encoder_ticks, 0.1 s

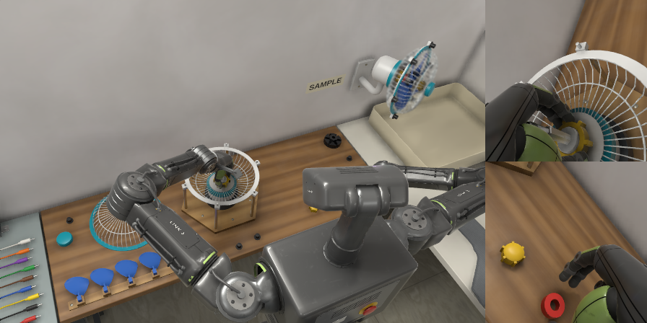R joints 92 89 -121 127 48 -35 38, 369 -322 36, 0 0 -100, 94 34 0, 51, tips 15 14 124, 23 80 125, 6 80 125, -10 40 66, -21 39 59. L joints 107 28 -124 96 89 -28 22, 525 45 111, 0 0 -100, -66 75 0, 36, tips 20 -21 124, 24 -72 125, 6 -73 125, -10 -43 56, -22 -41 51. Torso joints 403. Base. Camera -281 403 1222, 58 -31 -76, -41 -91 6
3096,3060,670,3497,2592,1652,2481,51,15,14,124,23,80,125,6,80,125,-10,40,66,-21,39,59,3260,2370,642,3140,3058,1728,2300,36,20,-21,124,24,-72,125,6,-73,125,-10,-43,56,-22,-41,51,403,0,0,2048

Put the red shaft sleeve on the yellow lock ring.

3096,3060,670,3497,2592,1652,2481,51,15,14,124,23,80,125,6,80,125,-10,40,67,-21,39,59,3257,2371,645,3135,3070,1726,2281,21,6,-54,112,23,-59,122,6,-53,118,-10,-43,56,-22,-41,51,403,0,0,2048
